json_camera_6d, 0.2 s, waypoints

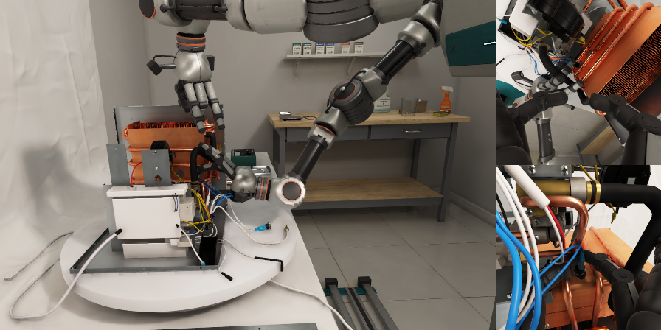R -125 33 833, -99 -17 1, 15 -93 -34, 1, tips 0 -8 144, 23 92 137, 0 11 148, -23 78 145. L -133 -117 761, -9 86 51, -55 -47 69, 24, tips 0 22 129, 23 -102 129, 0 -20 131, -23 -103 129. Base. Camera 475, -3 -97 -26
{"right": {"position": [-0.125, 0.033, 0.833], "rotation": [-0.068, 0.329, -0.942, 0.153, -0.929, -0.335], "gripper": 0.001, "thumb": [0.000, -0.008, 0.144], "index": [0.023, 0.092, 0.137], "middle": [0.000, 0.011, 0.148], "ring": [-0.023, 0.078, 0.145]}, "left": {"position": [-0.133, -0.117, 0.761], "rotation": [-0.832, 0.215, -0.512, -0.548, -0.468, 0.693], "gripper": 0.024, "thumb": [0.000, 0.022, 0.129], "index": [0.023, -0.102, 0.129], "middle": [0.000, -0.020, 0.131], "ring": [-0.023, -0.103, 0.129]}, "base": [0.000, 0.000, 0.000]}

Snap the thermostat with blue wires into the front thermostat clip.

{"right": {"position": [-0.130, 0.035, 0.834], "rotation": [-0.076, 0.346, -0.935, 0.149, -0.924, -0.354], "gripper": 0.000, "thumb": [0.000, -0.002, 0.142], "index": [0.023, 0.085, 0.141], "middle": [0.000, -0.007, 0.140], "ring": [-0.023, 0.078, 0.145]}, "left": {"position": [-0.134, -0.116, 0.761], "rotation": [-0.832, 0.216, -0.512, -0.548, -0.468, 0.693], "gripper": 0.024, "thumb": [0.000, 0.022, 0.129], "index": [0.023, -0.103, 0.129], "middle": [0.000, -0.020, 0.131], "ring": [-0.023, -0.103, 0.129]}, "base": [0.000, 0.000, 0.000]}
